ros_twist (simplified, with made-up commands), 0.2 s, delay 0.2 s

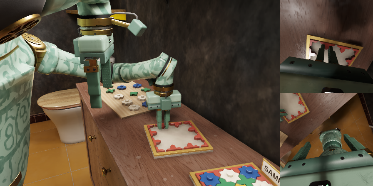R 412 3 1000, 0 0 -100, 0 -100 0, 110. L 559 248 779, 0 0 -100, 98 19 0, 13. Base. Camera 515 -450 1169, -5 93 -36, 100 4 -3

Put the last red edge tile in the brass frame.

right_twist: {linear: {x: 0.000, y: 0.000, z: 0.000}, angular: {x: 0.00, y: 0.00, z: 0.00}}
right_gripper: {position: 0.110}
left_twist: {linear: {x: 0.002, y: 0.001, z: -0.003}, angular: {x: 0.00, y: 0.00, z: 0.00}}
left_gripper: {position: 0.023}
cmd_vel: {linear: {x: 0.000, y: 0.000}, angular: {z: 0.00}}
